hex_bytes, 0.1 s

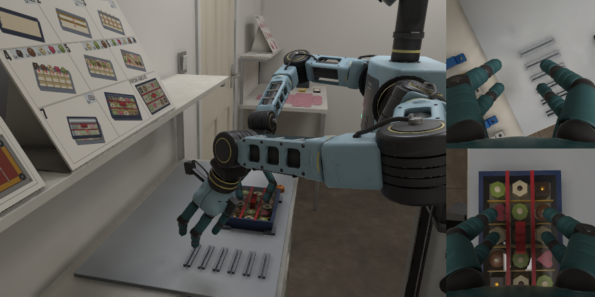R 87 475 995, -13 84 -52, -97 0 24, 56, tips 19 -37 131, 19 36 131, -19 38 131, -19 -38 131. L -45 421 717, -33 91 27, 62 -1 79, 48, tips 19 32 131, 19 -32 131, -19 -32 131, -19 32 131. Base. Camera 1364, 0 32 95, 100 -1 0

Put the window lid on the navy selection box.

80080080080080080082F800800800800800800800800800800800800800800800800800800914800800800800800800800800800800800800800800800
